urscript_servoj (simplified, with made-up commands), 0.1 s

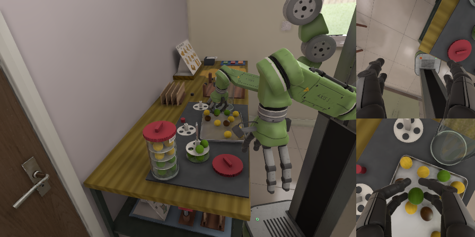R joints 25 -31 36 99 124 112 -71, 338 -409 90, 4 -39 -92, -99 -11 0, 14, tips 18 -16 145, 18 13 144, -18 24 146, -18 -24 146. L joints 4 -44 94 68 105 165 -169, 402 222 245, 0 0 -100, 0 -100 0, 126, tips 18 74 147, 18 -74 147, -18 -74 147, -18 74 147. Torso joints 840. Base. Camera 646 591 632, -7 -87 -50, -99 13 -8
right: servoj([0.4339, -0.5384, 0.6362, 1.7306, 2.1582, 1.9619, -1.2322])
right: rq_move(227)
right: set_thumb([0.018, -0.016, 0.145])
right: set_index([0.018, 0.013, 0.144])
right: set_middle([-0.018, 0.024, 0.146])
right: set_ring([-0.018, -0.024, 0.146])
left: servoj([0.0761, -0.7605, 1.6361, 1.1864, 1.8348, 2.8727, -2.9536])
left: rq_move(0)
left: set_thumb([0.018, 0.074, 0.147])
left: set_index([0.018, -0.074, 0.147])
left: set_middle([-0.018, -0.074, 0.147])
left: set_ring([-0.018, 0.074, 0.147])
set_torso([0.840])
set_base([0.000, 0.000, 0.0000])

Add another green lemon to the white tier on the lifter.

right: servoj([0.3676, -0.5103, 0.6973, 1.6931, 2.1105, 2.1125, -1.2663])
right: rq_move(228)
right: set_index([0.018, 0.014, 0.143])
right: set_middle([-0.018, 0.014, 0.143])
right: set_ring([-0.018, -0.014, 0.143])
left: servoj([0.0761, -0.7589, 1.6355, 1.1854, 1.8350, 2.8726, -2.9534])
